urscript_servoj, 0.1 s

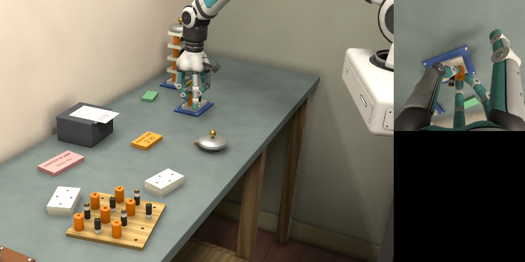R joints 44 67 65 2 48 -39, 544 -453 53, 1 3 -100, 100 -10 1, 14, tips 0 -15 146, 89 -29 146, 10 13 146, -8 11 145, -89 -29 145. Torso joints 779. Camera 437 1116 673, 5 -90 -43, -100 -8 5
servoj([0.7629, 1.1699, 1.1391, 0.0337, 0.8441, -0.6886])
rq_move(233)
set_thumb([0.000, -0.015, 0.146])
set_index([0.089, -0.029, 0.146])
set_middle([0.010, 0.013, 0.146])
set_ring([-0.008, 0.011, 0.145])
set_little([-0.089, -0.029, 0.145])
set_torso([0.779])

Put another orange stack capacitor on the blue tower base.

servoj([0.7624, 1.1883, 1.1332, 0.0340, 0.8356, -0.6886])
rq_move(255)
set_thumb([0.001, 0.008, 0.130])
set_middle([-0.002, -0.008, 0.131])
set_ring([0.002, -0.004, 0.134])
set_little([-0.090, -0.029, 0.145])
